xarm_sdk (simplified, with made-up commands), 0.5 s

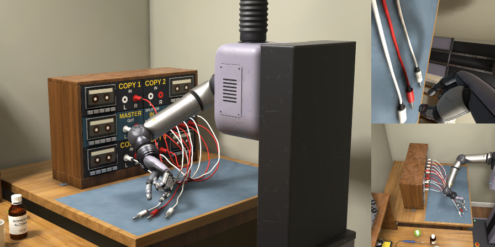R 314 77 849, -29 62 -73, -91 -42 0, 10, tips 12 23 104, 13 56 105, 6 36 62, -8 34 55. Base. Camera -802 1023 1334, 71 -68 -19, -69 -72 0
arm.set_servo_cartesian([314.1, 77.1, 848.6, 179.6, 43.1, -65.1])
arm.set_gripper_position(109)
arm.move_thumb(12.4, 23.1, 104.3)
arm.move_index(12.9, 56.0, 105.3)
arm.move_middle(5.6, 36.3, 61.8)
arm.move_ring(-8.4, 33.5, 55.5)
base.move(0.0, 0.0, 0.0)

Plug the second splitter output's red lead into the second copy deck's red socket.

arm.set_servo_cartesian([315.0, 77.7, 834.2, 179.8, 43.1, -65.1])
arm.set_gripper_position(111)
arm.move_thumb(12.3, 23.3, 104.3)
arm.move_index(12.9, 56.1, 105.3)
arm.move_middle(5.5, 36.3, 61.9)
arm.move_ring(-8.4, 34.3, 55.6)
